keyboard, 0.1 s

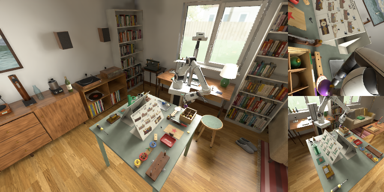R 506 903 1166, -6 92 39, -100 -5 -3, 0, tips 21 51 177, 23 81 178, 9 62 97, -14 58 86, -31 57 78. Base. Camera 1064, -1 56 83, 100 1 0

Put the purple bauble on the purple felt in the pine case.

> d10 f2 s2
